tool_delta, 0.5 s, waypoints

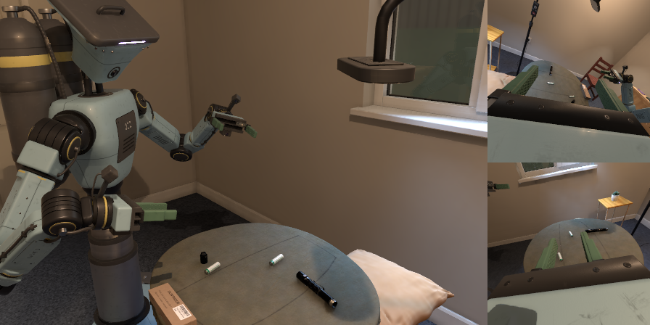R -181 371 784, 83 25 51, 54 -9 -84, 45. L -29 313 1254, 35 7 -93, -88 -32 -36, 110. Camera 610, -1 32 95, 100 3 0

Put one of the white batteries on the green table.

R444487697520446493500 L500500500
